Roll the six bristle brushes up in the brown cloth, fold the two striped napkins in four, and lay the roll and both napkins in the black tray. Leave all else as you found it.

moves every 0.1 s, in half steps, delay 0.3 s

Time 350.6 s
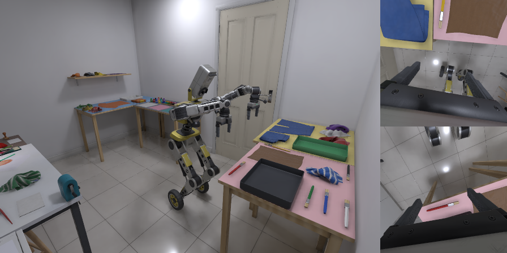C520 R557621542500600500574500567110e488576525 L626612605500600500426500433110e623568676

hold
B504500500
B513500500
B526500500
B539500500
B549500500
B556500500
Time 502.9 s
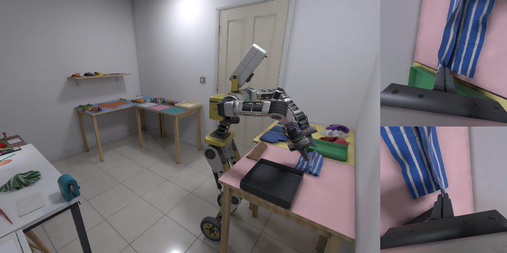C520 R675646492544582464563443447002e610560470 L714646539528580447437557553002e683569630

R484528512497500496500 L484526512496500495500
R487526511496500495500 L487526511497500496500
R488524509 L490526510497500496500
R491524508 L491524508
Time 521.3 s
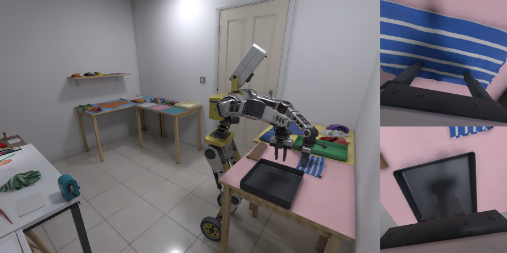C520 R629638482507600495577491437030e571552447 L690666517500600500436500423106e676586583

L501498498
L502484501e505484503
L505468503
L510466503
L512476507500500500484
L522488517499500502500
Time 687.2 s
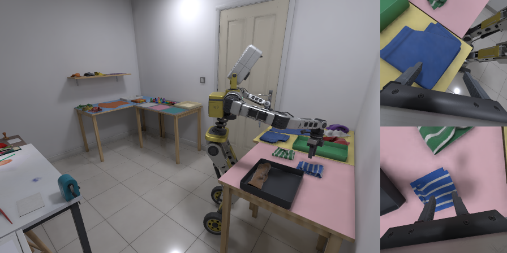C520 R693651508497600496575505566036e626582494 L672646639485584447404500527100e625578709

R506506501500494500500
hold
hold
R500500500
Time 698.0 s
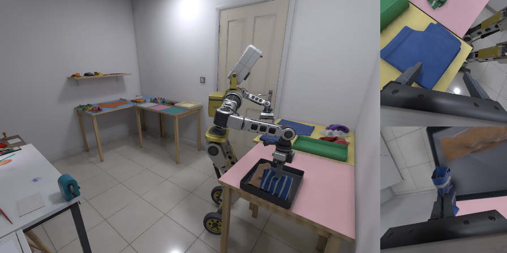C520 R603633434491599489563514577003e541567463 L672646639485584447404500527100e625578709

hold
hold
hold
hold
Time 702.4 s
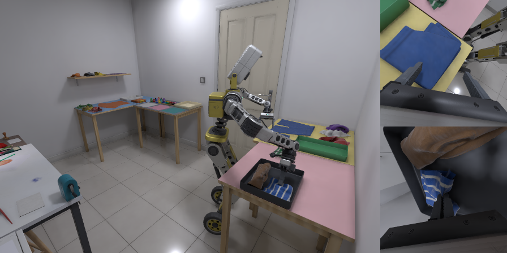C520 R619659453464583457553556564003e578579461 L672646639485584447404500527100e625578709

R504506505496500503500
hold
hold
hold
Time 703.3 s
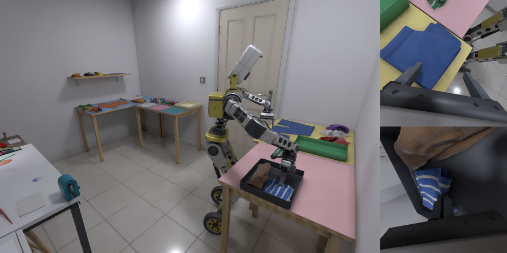C520 R621662455463581455552559562012e581581462 L672646639485584447404500527100e625578709

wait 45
R500500500500500500508
hold
R500498500
hold
hold
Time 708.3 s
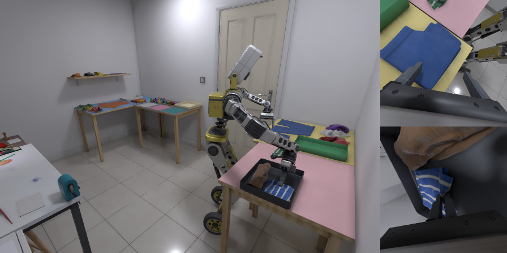C520 R621662455462581455552559562016e581581462 L672646639485584447404500527100e625578709

hold
R502500501500500500508
R501500503
R503498504
R507498508501500498500
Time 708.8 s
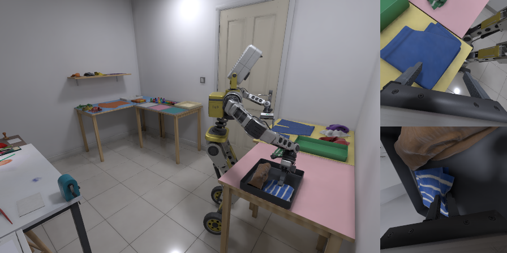C520 R621661455462581455552559562024e581581462 L672646639485584447404500527100e625578709

R513498514504500497500
R516496520504500497500
R518494521505500496500
R519490522508500493500
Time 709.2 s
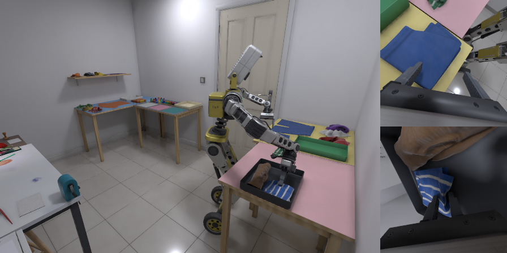C520 R622661456463581455552558563024e582581462 L672646639485584447404500527100e625578709

R519486522509500492500
R519480524509500492500
R519476527511500492504
R517474530512500491500
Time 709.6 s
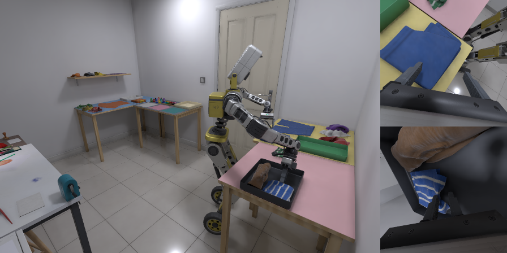C520 R626659461466585459554553565024e583581462 L672646639485584447404500527100e625578709

R519470536512500491507
R519464540512500491500
R517460547512500491500
R515454550512500491500
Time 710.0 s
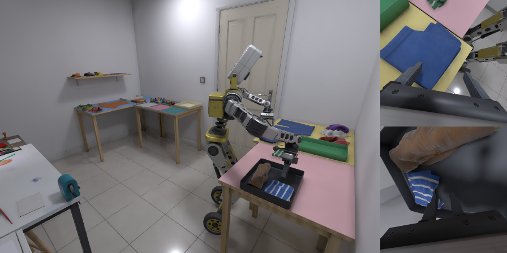C520 R630654467473590467558543569031e582579462 L672646639485584447404500527100e625578709

R515450554513500489505
R515448559513500489500
R513452554509500492500
R508472530506500497500
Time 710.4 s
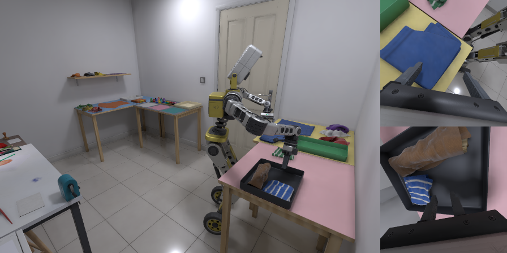C520 R634644478480595475560532573036e581576461 L672646639485584447404500527100e625578709

hold
hold
hold
hold
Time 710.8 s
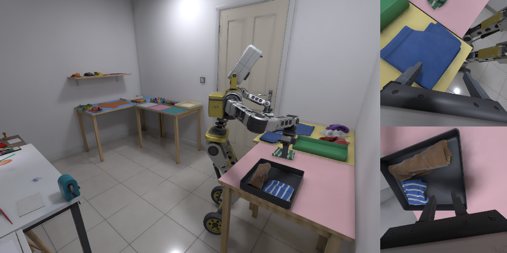C520 R636636487484597481562524575036e583575462 L672646639485584447404500527100e625578709

R520502541504500497500
R539504582508498493500
R545504592509498492500e560504520
R541506585509498492500e558506523
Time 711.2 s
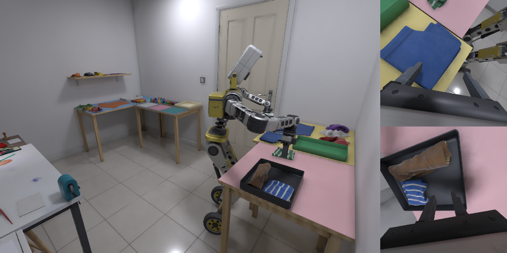C520 R638636490485597483562523575036e585575462 L671646639485584448404500527100e625578709

R538508579509498492500
R537510573511498492500
R535512568511498492500
R532514562509498492500
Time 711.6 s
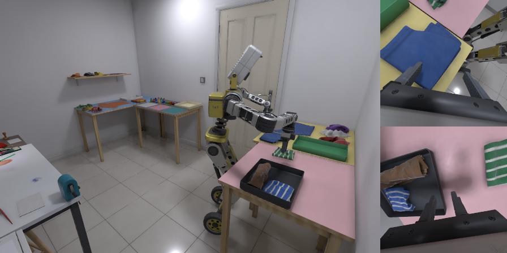C520 R647638509492599489562514578036e598577468 L672646639485584447404500527100e625578709

R530516553508498493500
R525520549507498495500
R526524544506498494500
R522530542506498494500
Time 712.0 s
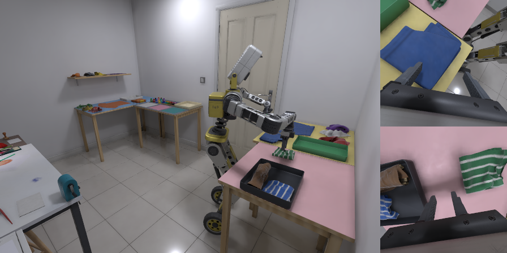C520 R654641523497600496561505579036e607581473 L672646639485584447404500527100e625578709

R520536539505500496500
R520540534506500494500
R518544529507498495500
R515544522505498496500
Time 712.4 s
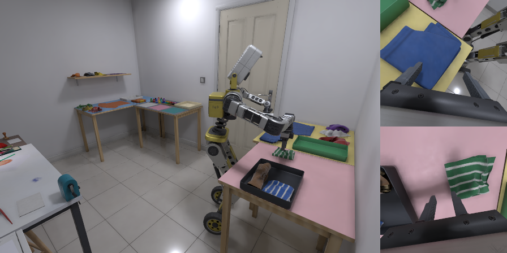C520 R660647533500600500560499580036e612585478 L672646639485584447404500527100e625578709

R508528514
R503508504501500498500
hold
hold
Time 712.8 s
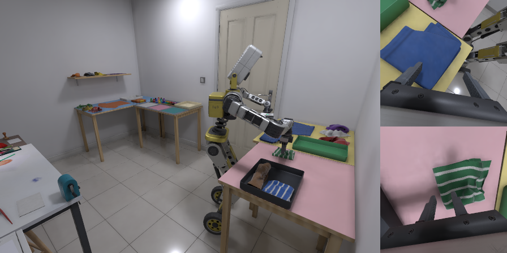C520 R663656538503600504560495580036e614590482 L672646639485584447404500527100e625578709

R499522502
R501544503
R500544500
R500530500
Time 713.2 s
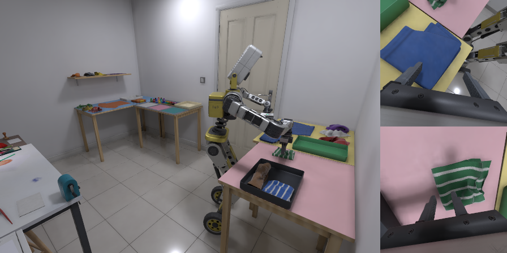C520 R663658538504600504560494580036e614591482 L672646639485584447404500527100e625578709

R500520500
R500514500
R500508500
hold
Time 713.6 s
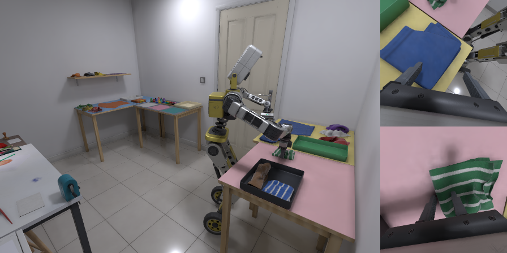C520 R663665538504600504560495580036e614594484 L672646639485584447404500527100e625578709

hold
R502500501502500501495
R501500503503500499491
R503500504
R503500504501500498493
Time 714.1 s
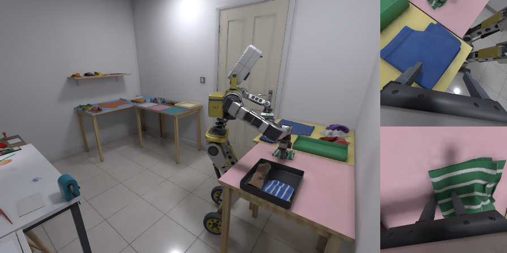C520 R663666538504600504559494580036e614595484 L672646639485584447404500527100e625578709

hold
R503502502501500498496
hold
R503502504503500499495
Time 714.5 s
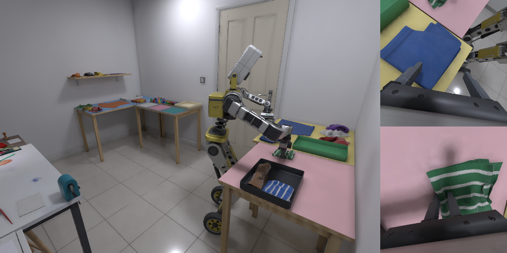C520 R663666539505600505559493580021e613595484 L672646639485584447404500527100e625578709

R503502504
R503502504501500498496
R503500504
R503500504501500498496
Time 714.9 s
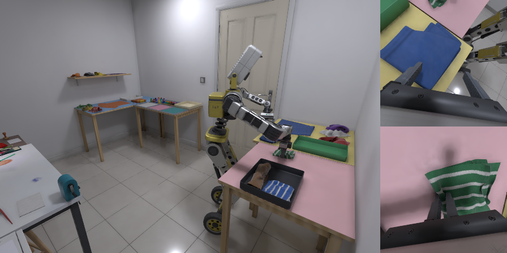C520 R664666539505600507559491580013e613595484 L672646639485584447404500527100e625578709

R503502504
R503502504503500499500
R503500504
hold
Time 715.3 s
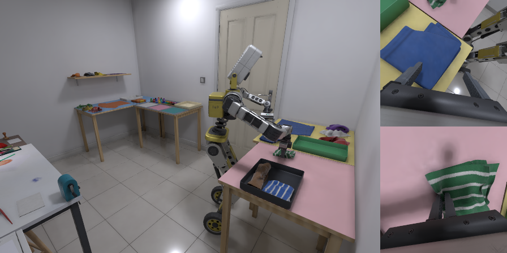C520 R664666540507600507559490580008e613595484 L672646639485584447404500527100e625578709

hold
hold
R503494504
R503486504
R504480505
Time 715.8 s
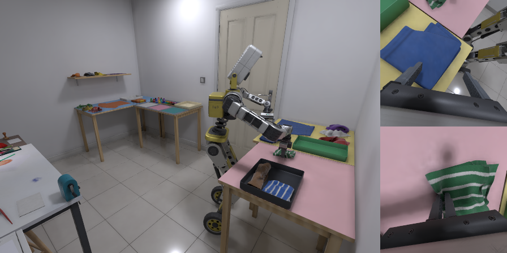C520 R665666541507599508559489580008e613595484 L672646639485584447404500527100e625578709

R504478505
R505478507499500502500
R507478508496500503500
R508476509496500503500
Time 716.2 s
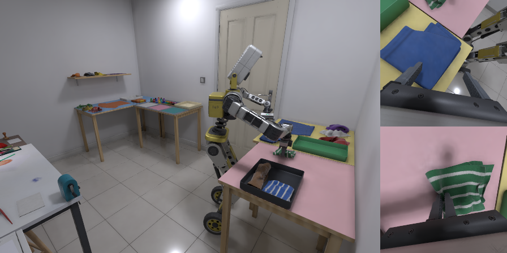C520 R666662542507599508559489580008e614594484 L672646639485584447404500527100e625578709

R511474513
R512474516499500502500
R512474516496500503500
R506484510
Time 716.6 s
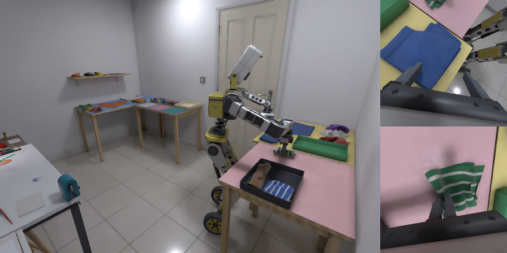C520 R667657544505600506559492580008e618592486 L672646639485584447404500527100e625578709

hold
hold
hold
hold
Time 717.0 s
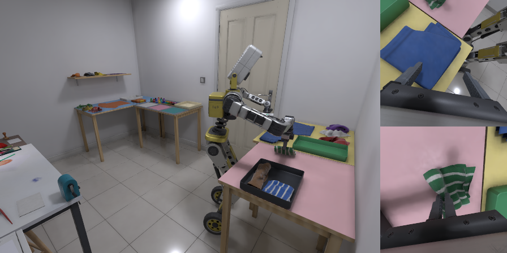C520 R669653546504600505559494580008e620590489 L672646639485584447404500527100e625578709

R508486509
R517474519
R519468522499500502500
R516468520
R514466515497502501500
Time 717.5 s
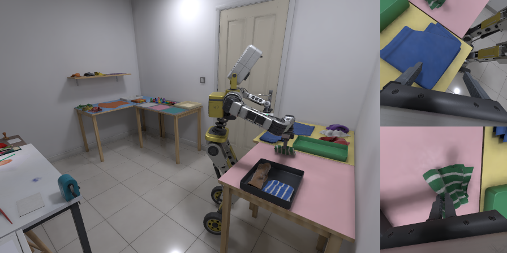C520 R671650548504600505559493580008e622589490 L672646639485584447404500527100e625578709

R512464511497500501500
R508464509499500502500
R504464505499500502500
R502462501497500501500
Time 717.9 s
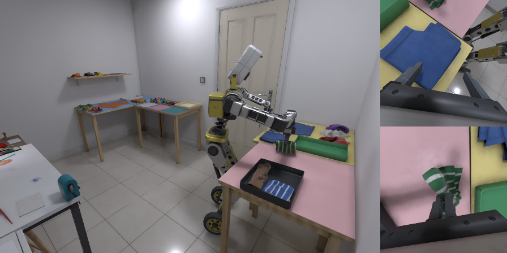C520 R674643552503600503559495580008e626585494 L672646639485584447404500527100e625578709

R500458500497502501500
R499454497499502502500
R498452495
R499452493499500502500
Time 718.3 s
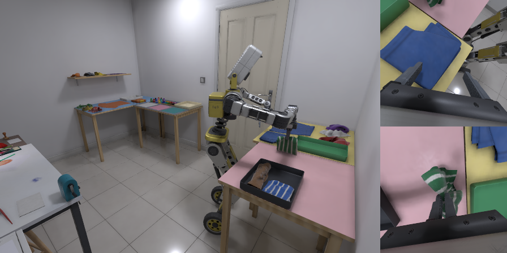C520 R675634552502600502560497580008e628581495 L672646639485584447404500527100e625578709

R499456493496502503500
R500464491
R498472487
R495478481
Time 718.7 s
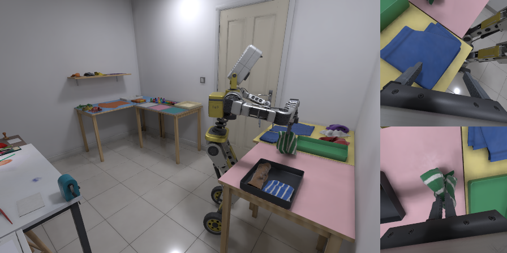C520 R674624551501600501561499579008e628575495 L672646639485584447404500527100e625578709

R491484472500502500500
R484488459
R479488444502502501500
R473488434503502499500
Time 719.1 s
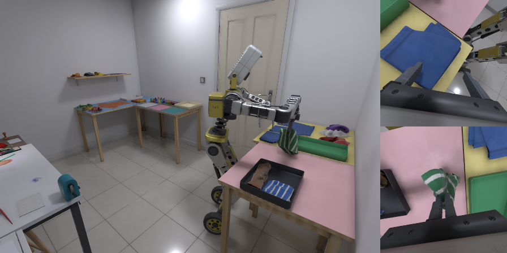C520 R673619547501600500561499579008e627573492 L672646639485584447404500527100e625578709

R470490428
R469492425501502498500
R469494425
R469496429502502501500
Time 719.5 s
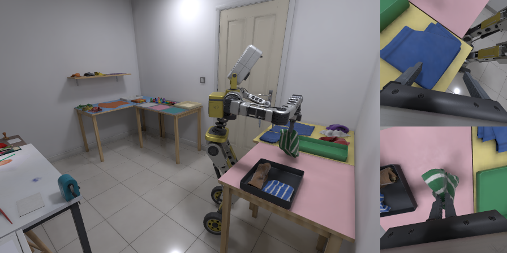C520 R667616533501600501562498578008e617572481 L672646639485584447404500527100e625578709

R471498433502502501500
R474500437501502498500
R476500441501502498500
R475500442503500499500
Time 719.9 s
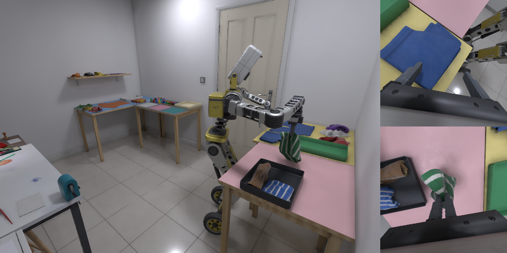C520 R661615517502600503563497577008e604572470 L672646639485584447404500527100e625578709

R476502441503500499500
R476504441504500497500
R476504445
R477502451501500498500
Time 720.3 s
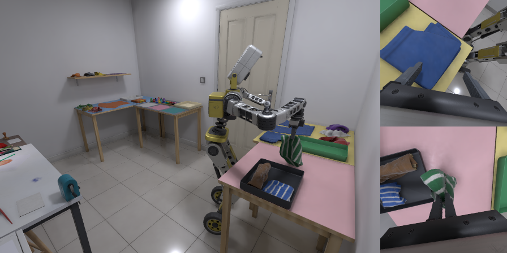C520 R655615504504600505564494577008e592572464 L672646639485584447404500527100e625578709

R480504454501500498500
R482506462504500497500
R484506471
R488506477501500498500
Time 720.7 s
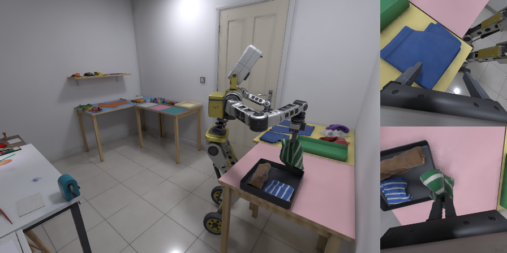C520 R650616492505600506564492577008e581572461 L672646639485584447404500527100e625578709

R489510482501500498500
R490518485501500498500
R489522487501500498500
R491524488503500499500
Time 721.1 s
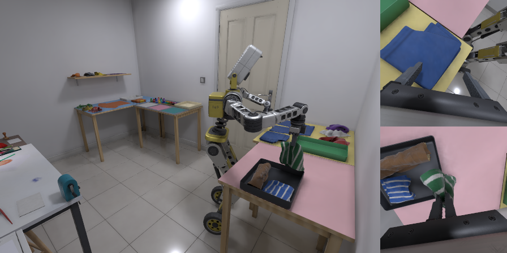C520 R647618487507599508563489577008e575572460 L672646639485584447404500527100e625578709

R493528492503500499500
R495532493501500498500
R496530495501500498500
R498518499
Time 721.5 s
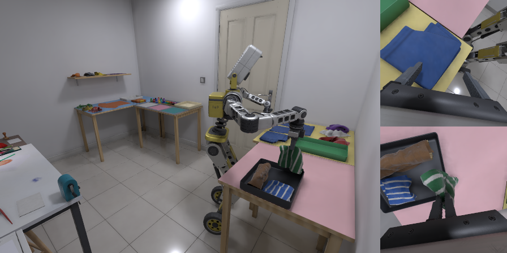C520 R645623484508599510563487577008e571573460 L672646639485584447404500527100e625578709

hold
hold
hold
hold
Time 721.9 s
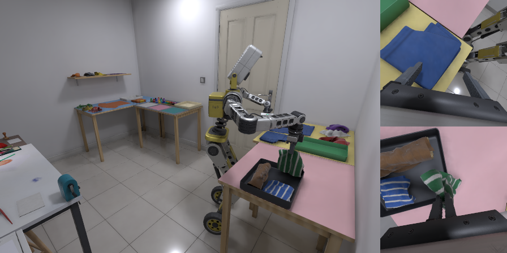C520 R645627484509599510563486576008e570574460 L672646639485584447404500527100e625578709

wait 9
R502496501
R504478505498500499500
R507458508496500500500
R508450514495500502500e522484501
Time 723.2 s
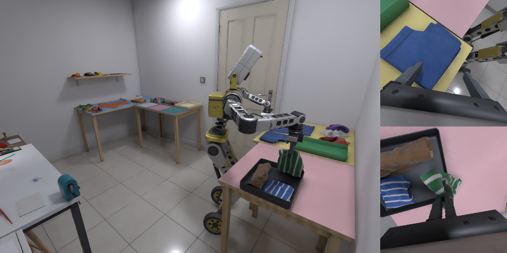C520 R645627484509599510563487576008e570574460 L672646639485584447404500527100e625578709

R512448516495500502500
R511450518496502500500
R512454520494502499500
R512456523493500501500
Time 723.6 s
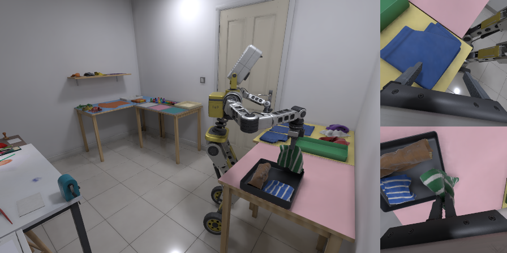C520 R646618486508599507563489577008e574571460 L672646639485584447404500527100e625578709

R515458527495500502500
R516458529496500500500
R516458532494500499500
R519456540494500499500
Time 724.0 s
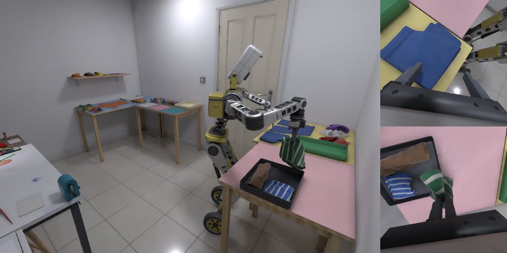C520 R649608491508600502563493577008e581569461 L672646639485584447404500527100e625578709

R520456546496500500500
R521458548496500500500e548468520
R520460550495500497500e543454522
R521464553495500497500e541448525
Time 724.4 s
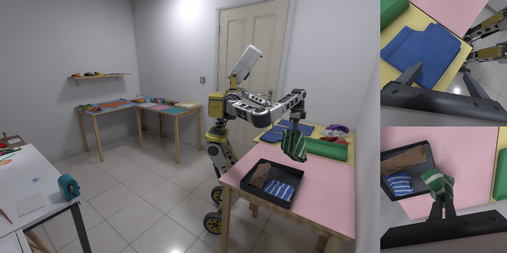C520 R653598499509600498563496577008e591566464 L672646639485584447404500527100e625578709

R521470556496500500500e541444530
R521480553496500500500e538454531
R519486552495500497500e538470531
R519494552e541482532
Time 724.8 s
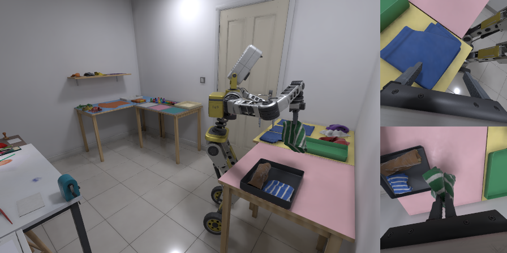C520 R658590510510599494563498577008e601555469 L672646639485584448404500527100e625578709

R521498553
R521502553
R518502554
R518502554
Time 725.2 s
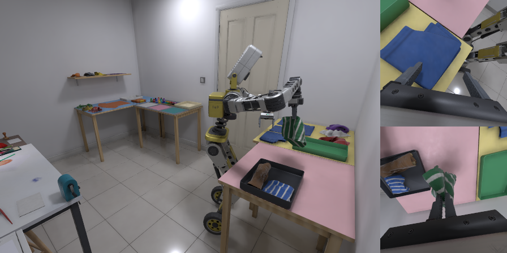C520 R662587522511599491564500577008e609550476 L672646639485584447404500527100e625578709

R518502554
R520504555
R520506555
R519508556
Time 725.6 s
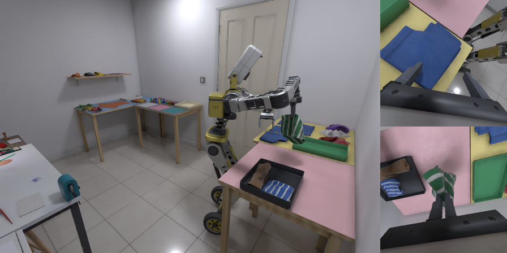C520 R666588534511599491564500577008e618548484 L672646639485584448404500527100e625578709

R519508556
R519510556
R516512553
R509510533
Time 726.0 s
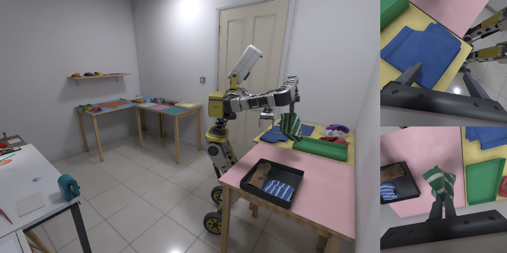C520 R670589546511599491564500577008e625548494 L672646639485584448404500527100e625578709

hold
hold
hold
hold
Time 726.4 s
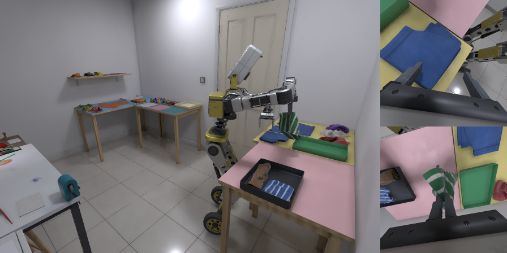C520 R673591555511599491564500577008e629548500 L672646639485584447404500527100e625578709

hold
hold
hold
hold
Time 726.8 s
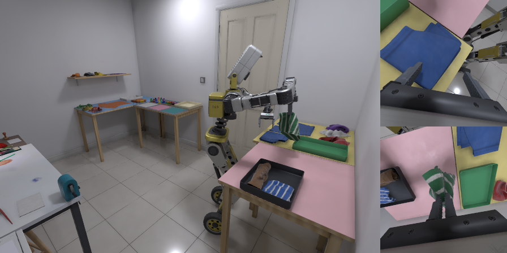C520 R673591555511599491563500577008e629548500 L672646639485584447404500527100e625578709

hold
hold
hold
hold
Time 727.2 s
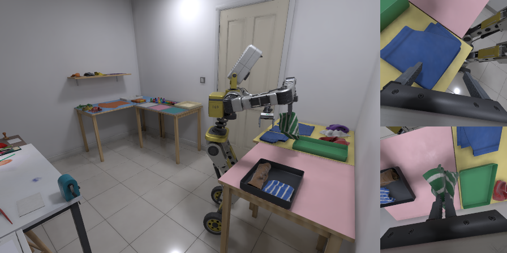C520 R673591555511599491563500577008e629548500 L672646639485584447404500527100e625578709

hold
hold
hold
hold
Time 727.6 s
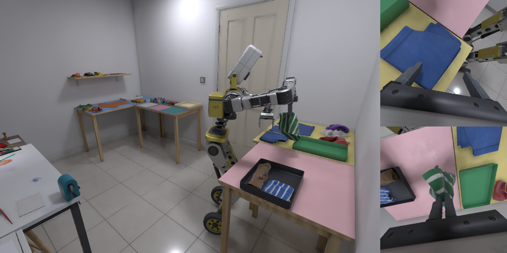C520 R673591555511599491563500577008e629548500 L672646639485584447404500527100e625578709

hold
hold
hold
hold
